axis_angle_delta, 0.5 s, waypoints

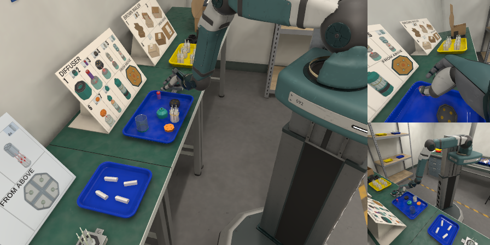R 17 -678 77, 48 -67 -57, -81 -59 0, 16, tips 15 25 124, 16 68 125, 6 44 75. Base. Camera 670 164 758, -51 -57 -65, -72 70 -5

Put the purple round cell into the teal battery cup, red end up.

position: 1.0 -1.6 -3.1; rotation: 0.08 0.38 0.92 1.3; gripper: 1.6; thumb: 0.0 0.0 0.0; index: 0.0 0.0 0.0; middle: 0.0 0.0 0.0
base: 0.0 0.0 0.0
